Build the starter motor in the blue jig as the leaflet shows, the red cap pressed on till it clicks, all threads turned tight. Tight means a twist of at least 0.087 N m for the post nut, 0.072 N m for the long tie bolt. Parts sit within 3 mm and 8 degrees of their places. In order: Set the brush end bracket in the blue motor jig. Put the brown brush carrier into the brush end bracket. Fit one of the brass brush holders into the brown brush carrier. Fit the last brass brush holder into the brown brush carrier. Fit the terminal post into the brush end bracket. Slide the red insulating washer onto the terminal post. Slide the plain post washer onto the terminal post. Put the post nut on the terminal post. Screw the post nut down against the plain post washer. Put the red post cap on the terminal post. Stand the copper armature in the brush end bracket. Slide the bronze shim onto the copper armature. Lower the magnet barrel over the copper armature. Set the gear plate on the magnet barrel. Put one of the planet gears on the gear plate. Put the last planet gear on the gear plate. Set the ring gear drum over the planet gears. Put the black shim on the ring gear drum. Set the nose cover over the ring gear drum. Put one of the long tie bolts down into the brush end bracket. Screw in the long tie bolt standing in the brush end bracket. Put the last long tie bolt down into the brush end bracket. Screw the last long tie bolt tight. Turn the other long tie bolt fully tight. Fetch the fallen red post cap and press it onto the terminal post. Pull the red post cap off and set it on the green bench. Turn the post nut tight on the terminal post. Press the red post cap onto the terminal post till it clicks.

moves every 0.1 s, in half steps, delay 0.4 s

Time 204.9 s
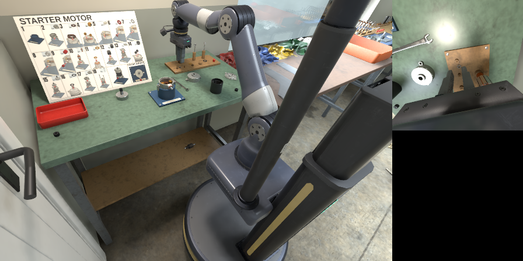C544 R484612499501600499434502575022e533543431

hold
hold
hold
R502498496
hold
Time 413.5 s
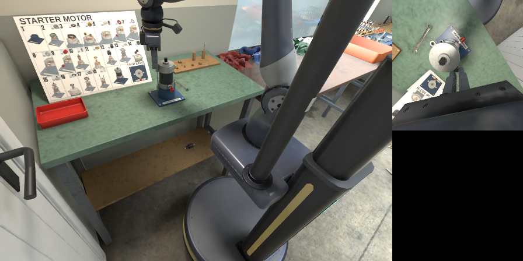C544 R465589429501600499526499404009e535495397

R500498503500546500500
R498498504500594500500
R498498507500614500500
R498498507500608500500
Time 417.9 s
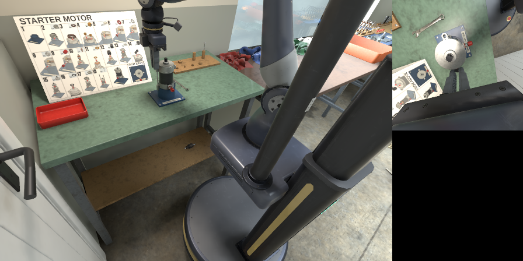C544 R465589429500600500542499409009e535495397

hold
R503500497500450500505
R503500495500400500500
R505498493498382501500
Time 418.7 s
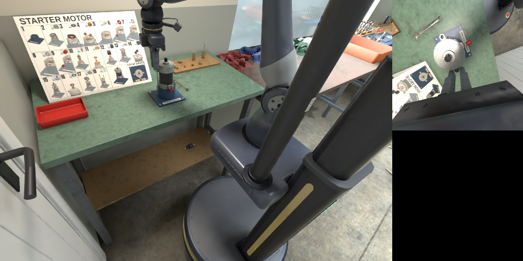C544 R465589429501600500556499417014e535495397

R498500504500594500500
R498498507500616500500
R500498506500612500500
R501498504500570500500
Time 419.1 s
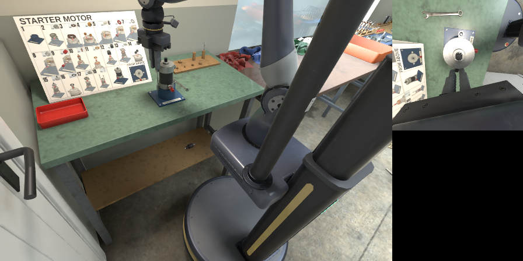C544 R465589428501600500581499442010e535495397

R501498502500516500510
R503498497501454502505
R505500496501406502500
R506500495500386500500
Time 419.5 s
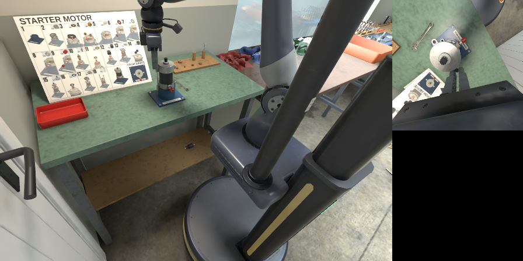C544 R465589429501600499516499401009e535495397

R506498495500390500500
R506498495500430500500
R504498499500482500492
R500500503500546500500
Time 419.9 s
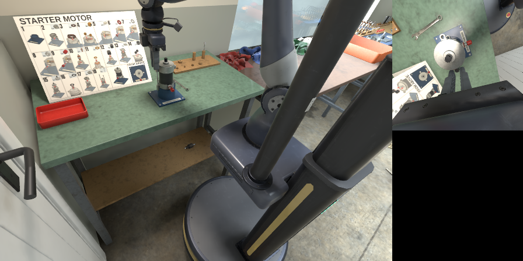C544 R465589429500600500555500417014e535495397

R498500504500594500500
R498500507500614500500
R500500506500610500500
R501500504500570500504
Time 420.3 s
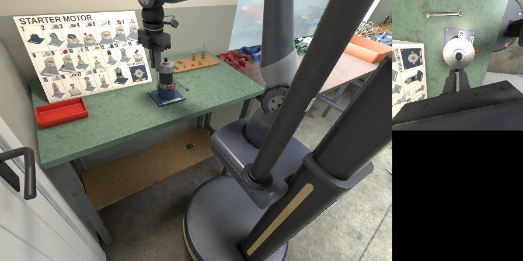C544 R465589428501600500581500441009e536494396

R501500502500518500510
R503500497500454500505
R503498495500406500500
R506496495500386503500
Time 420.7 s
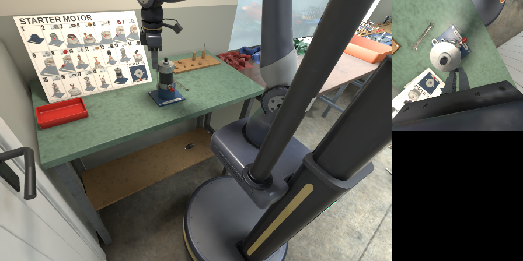C544 R465589429501600499517499401009e535495397

R508498493498388501500
R507498496500430500500
R503500500500484500492
R500500503500546500500
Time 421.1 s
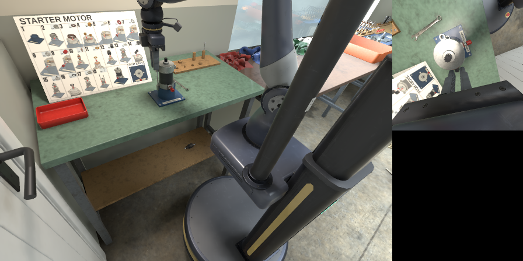C544 R465589429501600500555499417014e535495397

R498500504500594500500
R498500507500616500500
R498500507500610500500
R500500506500572500500
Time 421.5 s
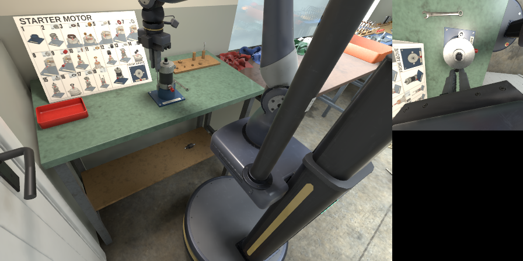C544 R465589428500600500581499442009e536495396

R501500502500516500505
R503500497500454500500
R503500495501406502500
R506498495501386502500
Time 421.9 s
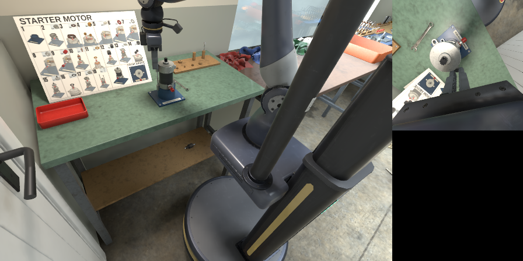C544 R465589429501600499517499401009e535495397

R508498493500390500500
R505498496500430500500
R503498500498484501492
R500498503500546500500
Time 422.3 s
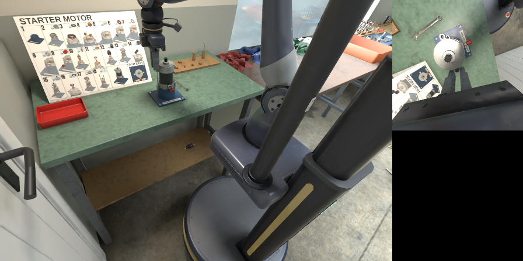C544 R465589429501600500556499417014e535495397

R498500504500594500500
R498500507500612500500
R498500507500610500500
R501500504500570500500
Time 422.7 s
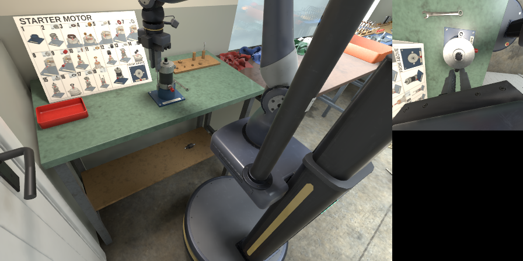C544 R465589428500600500581499441010e536495396

R501500502500526500500
hold
hold
hold
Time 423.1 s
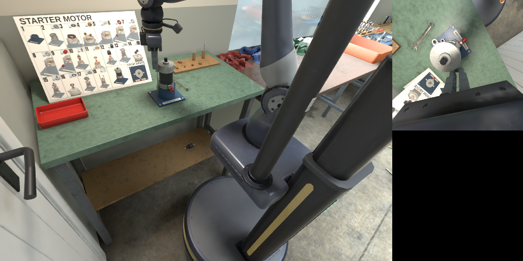C544 R465589429501600499517499401009e534495397

R503500497501450502505
R505500496501400502500
R506498495500382500500
R506498495498390501500
R505500496498432501500
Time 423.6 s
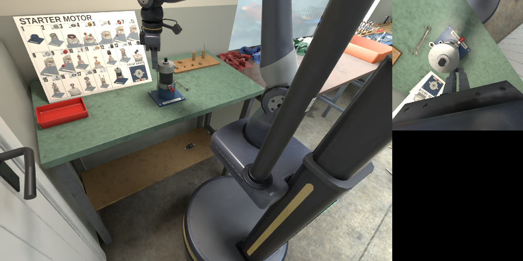C544 R465589429501600499512499401009e534495397

R504500499500486500492
R500498503500546500500
R498498504500594500500
R498498507500614500500
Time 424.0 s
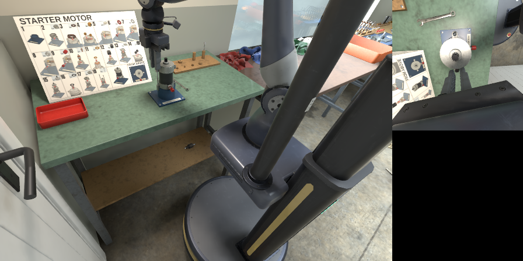C544 R465589428500600500579500439014e535495397

R500498506500608500500
R501498504500570500500
R501498502500516500505
R503498497500454500500
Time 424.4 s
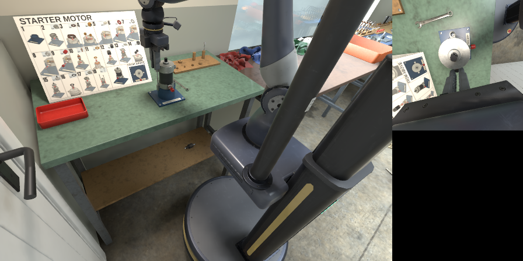C544 R465589428500600500560499420009e535495397

R505498496500406500500
R506498495500386500500
R508498493500392500500
R506500495500432500500
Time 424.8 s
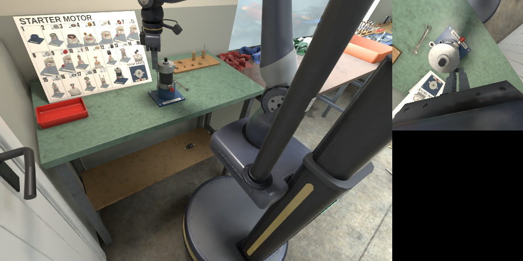C544 R465589429500600499514499401009e535495397

R503500500500482500492
R500500503500544500500
R498498504500594500500
R500498506500614500500
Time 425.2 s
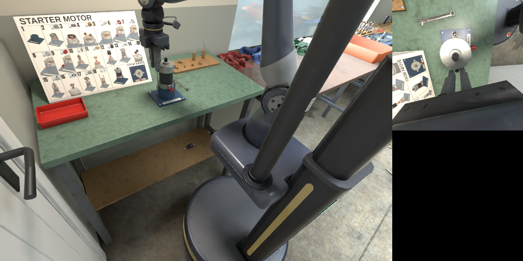C544 R465589428501600500578499438014e535495397

R500498506500610500500
R501498504500570500500
R501498502500516500510
R502498499501456502505
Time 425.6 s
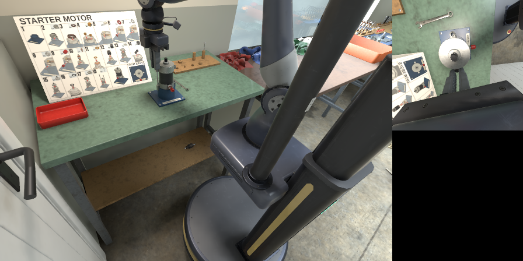C544 R465589429501600500561499420009e535495397

R505498496501406502500
R508498493500384500500
R508500493500390500500
R505500496498432501500
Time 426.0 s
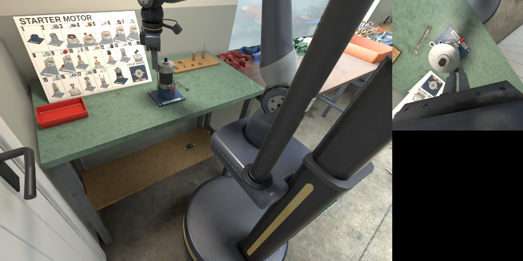C544 R465589429501600499515499401012e534495397

R502498499500484500492
R500498503500546500500
R498498504500594500500
R498498507500614500500
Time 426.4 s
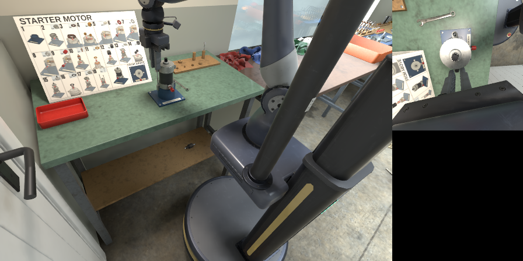C544 R466589428500600500579500438014e535495396

R501498507500610500500
R501498504500572500504
hold
hold
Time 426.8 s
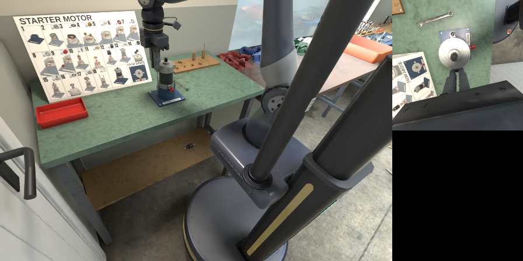C544 R465589428501600500561499421009e535495397

R501498502500500500500
hold
hold
R502498499500474500510
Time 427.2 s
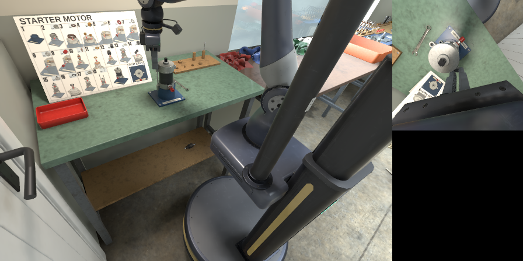C544 R465589429501600499512499401009e535495397

R502498499500452500506
R502498499500464500500
hold
hold
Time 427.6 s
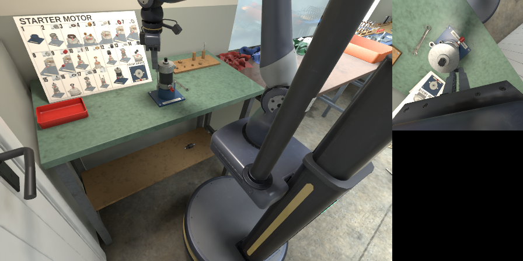C544 R465589429501600499512499401009e534495397

hold
hold
R503492500
R503480500
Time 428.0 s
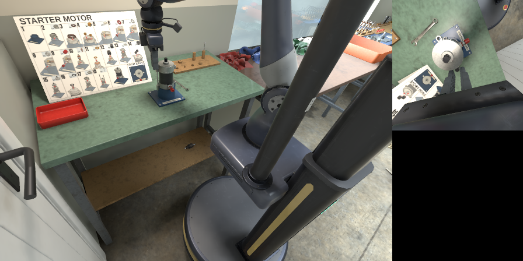C544 R465589429501600499535499406015e534495397

R504460502
R503446503501498502500
R505440509501496502500
R511444519500492500500
R522462544500484500500
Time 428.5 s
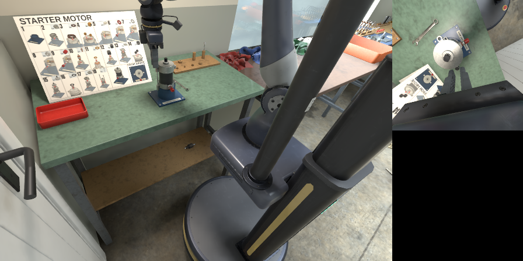C544 R465586429501600499535499406015e535495397

R533482569500474500507
R544500588500464500500
R552512600500458500500
R554518606500454500500
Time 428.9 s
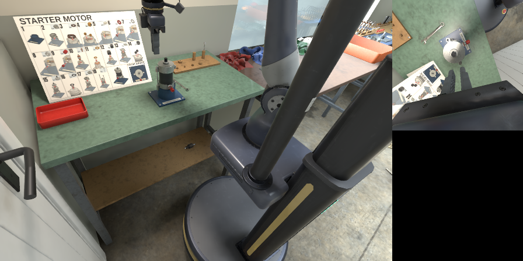C544 R466574433500600500539500408015e539493396

R553518605500454500500
R552516603500454500500
R554516606500452500500
R555516603501452502500
